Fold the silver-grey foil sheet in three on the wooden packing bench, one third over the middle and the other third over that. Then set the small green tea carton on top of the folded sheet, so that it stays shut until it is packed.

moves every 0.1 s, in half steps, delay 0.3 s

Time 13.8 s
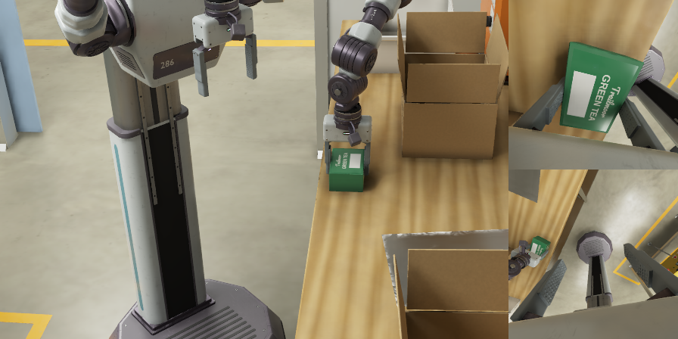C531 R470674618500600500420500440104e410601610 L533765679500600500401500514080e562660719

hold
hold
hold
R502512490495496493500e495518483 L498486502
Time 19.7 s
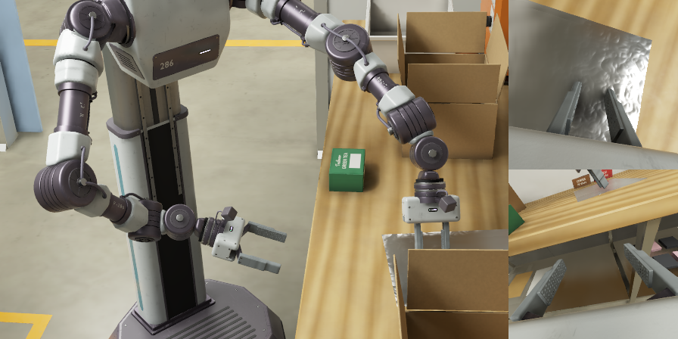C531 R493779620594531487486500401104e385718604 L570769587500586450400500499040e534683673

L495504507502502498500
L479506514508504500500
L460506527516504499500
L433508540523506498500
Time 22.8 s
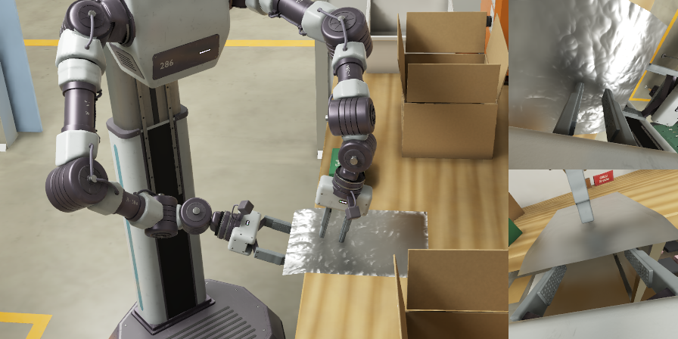C531 R503773619594531486485500401104e391716602 L519770616470595505406470513023e529674667

R539442500
R547454497
R554464496
R555478493
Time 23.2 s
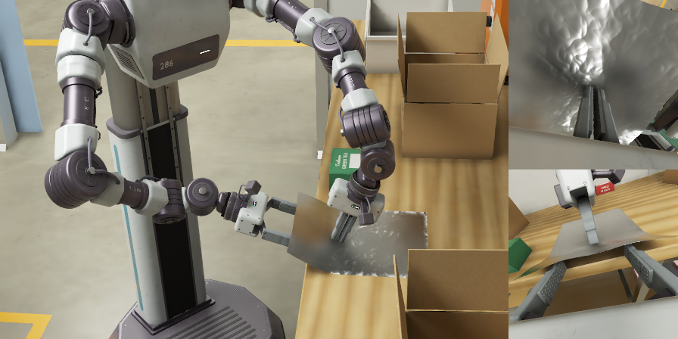C531 R507761618594531486485500401104e393710598 L521771616463593505408463513005e527676665

R552488494 L501502504
R544494494 L516496503501500496500
R537496497 L535490501500500490500
R533500496499500504500 L556486497498500481500
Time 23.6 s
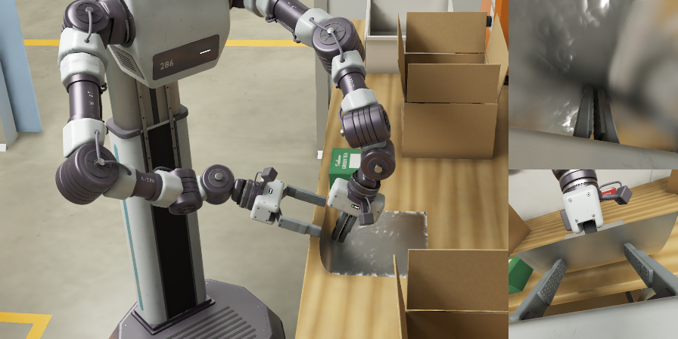C531 R517754617594531486486500401104e400707596 L521771616463593505408463513005e527676665

R533504498500500508500e539480498 L570482496495500475500
R531510498503500517500 L578480495494500468500
R529518500504500523500 L580482496495500464500
R520524500503500527500 L576488495495500462500
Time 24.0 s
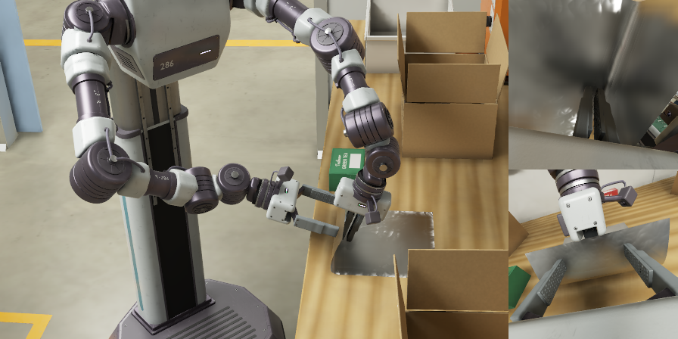C531 R524754616594531486486500401104e406706597 L527770615468595505406468513006e526675664

R510530500504500531500 L568492495495500464500
R498534502504500533500 L549494498497500475500
R493534503504500533500 L531494500498500487509
R487532502504500531500 L510496502
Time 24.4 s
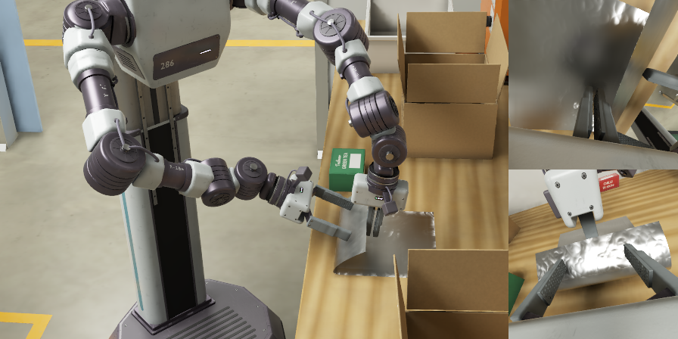C531 R530757615588545487486500401104e415700596 L544767612492600501401492514006e528670665

R485526503504500529500 L495500503500500500520
R483502503503500517500 L487504505
R478480506500500498500e488486489 L482508507500500500519
R462462507496500481500e444504483 L486512507
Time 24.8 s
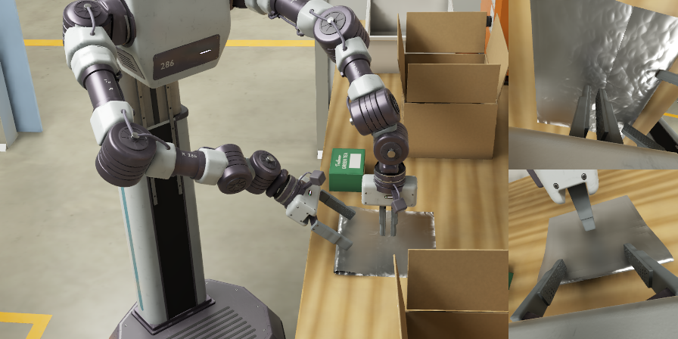C531 R530763616579561488486500401104e420696595 L549766612500600500401500514014e528669665

R439456510494500468500e412522482 L491516506
R416462514495500464500 L495518505500500502500
R405472514497500465500 L495518505
R431482509497500475500
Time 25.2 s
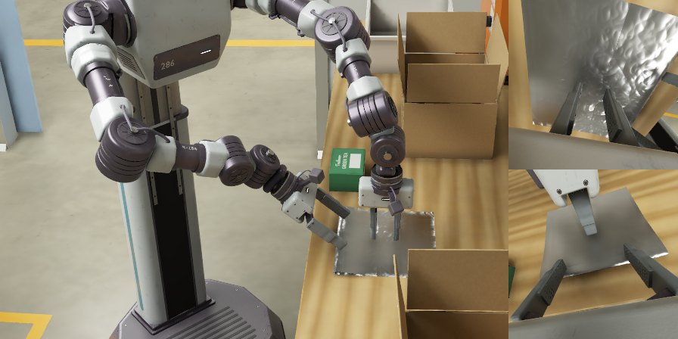C531 R526761616577563489486500401104e418693593 L547768612500600500401500514040e528670665

R467490504 L497506505
hold
hold
hold
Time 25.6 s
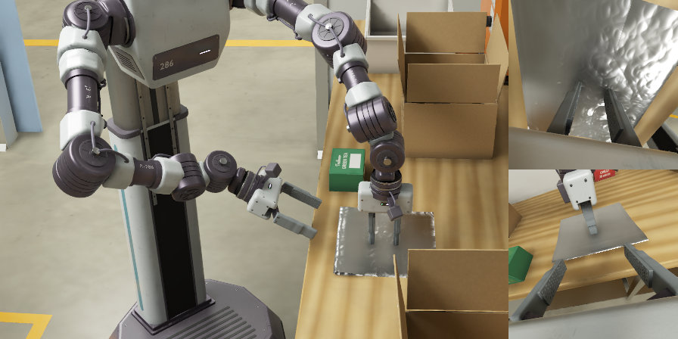C531 R510755618588545487485500401104e397701593 L547771612500600500401500514040e527673665

hold
R471510523498498489500 L496504507500484500500
R441522541498498481500 L496504507500466502500
R420544541496500477500 L496504507500444502500
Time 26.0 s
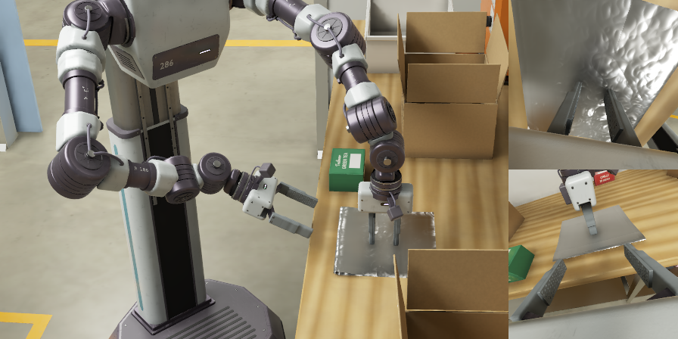C531 R510755618589544487486500401104e396701593 L547771612500600500401500514039e527673664

R424552524496500479500e440560543 L496504507500428502500
R441572511e462546535 L496506507502418500500
R462580507e484538531 L498506508502414502500
R483578505e500538529 L497506505500414502500
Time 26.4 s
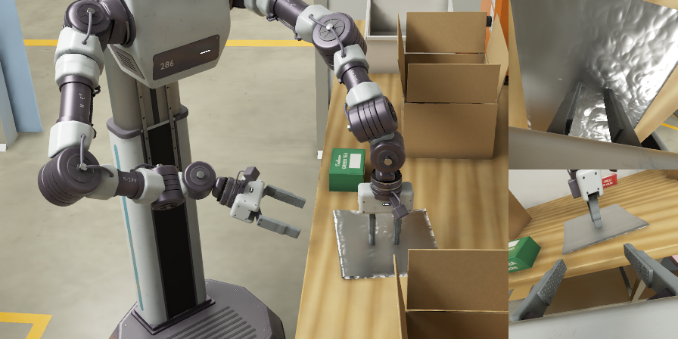C531 R502759623592536487487500401104e388710598 L547771612500600499400500496040e527673665

R493566503e509530524 L496504507500414502500
R499542504 L496506509500416500500e494512499
L496506509500416502500e496510499
L496506509500414502500e500508502
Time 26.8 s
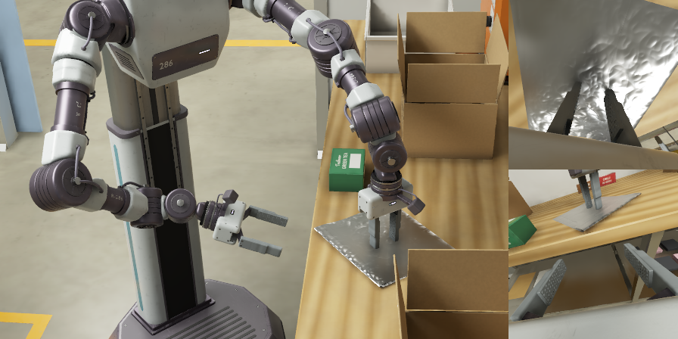C531 R493775625594531487487499401104e383720605 L547771611500600499420499440039e524677664

L496506509500414502500e496510499
R500498500 L495506507500414502500e494510499
L495506505500414502500e496504499
L495506507500414500500
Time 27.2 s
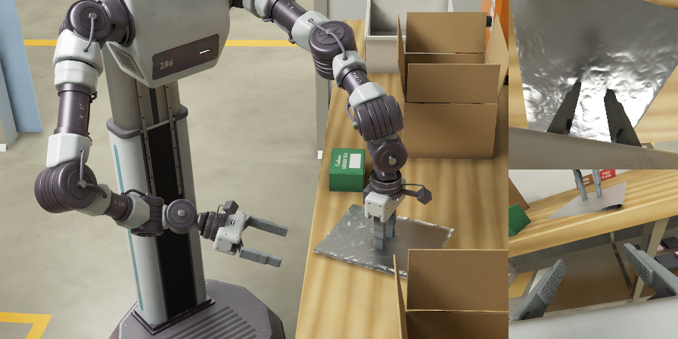C531 R493778625594531487487499401104e384721606 L548771612500600499456499410039e525678664

L490504508500414500500
L485504511498416500500e520506514
L481506513498414502500e527504518
L475504515498416500500e529506520
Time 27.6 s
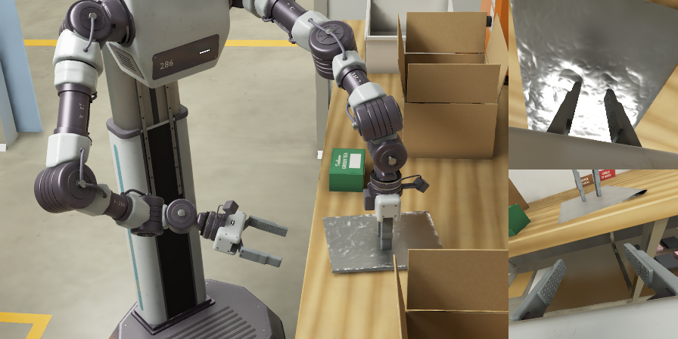C531 R493778625594531487487499401104e384721606 L547771612501600500516500401039e525678664

L468504516500414500500e520506520
L462504519500414500500e524502523
L457504522500416500500e524494523
L448504526500424500500e523492519
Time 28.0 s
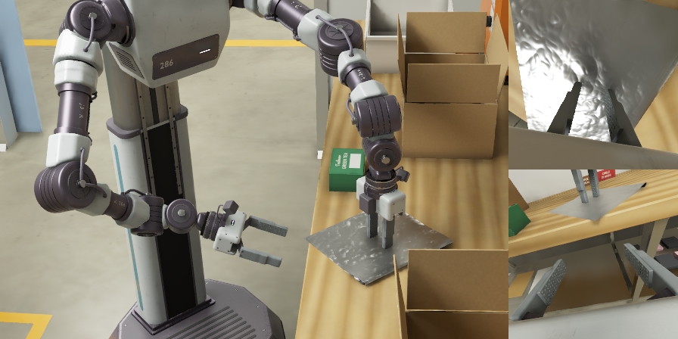C531 R493778625594531487487499401104e384721606 L544771613501600500564499424039e530678668

L441504529500434500500e519500518
L439506529500450500500e515508519
L442504527498464500500e513508515
L450504525e507504505
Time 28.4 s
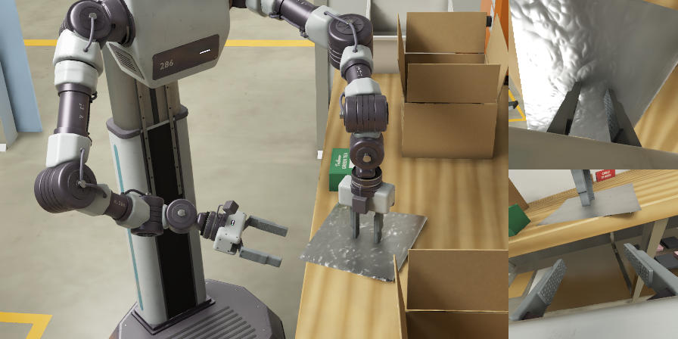C531 R493778625594531487487499401104e384721606 L536771617501600500594499465039e535676672

L461504521500492500500e502500500
L475504513e498498498
hold
L497504505
